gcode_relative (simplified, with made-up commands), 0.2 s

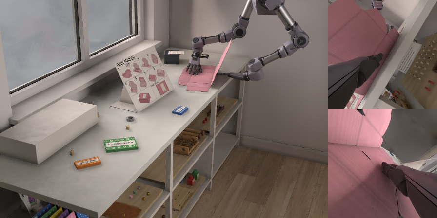R 433 -120 742, 13 26 -96, 2 96 26, 30, tips 56 104 74, 30 144 96, 5 154 102, -20 143 99, -45 123 84. L 214 131 771, 56 0 -83, -67 59 -45, 30, tips 56 -103 74, 30 -144 97, 5 -153 103, -20 -144 99, -44 -122 86. Base. Camera 412 2835 1793, 7 -91 -41, -100 -8 1

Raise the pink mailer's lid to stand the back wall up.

T1 G91 G1 X0.0 Y0.0 Z0.0 A0.0 B0.0 C0.0 S14.7
T1 M100 (ring) 0.0 1.1 -1.2
T2 G91 G1 X19.7 Y10.6 Z8.6 A6.1 B0.7 C-3.4 S29.9
T2 M100 (middle) 0.0 -1.3 -1.1
T2 M100 (ring) 0.0 -0.5 -1.5
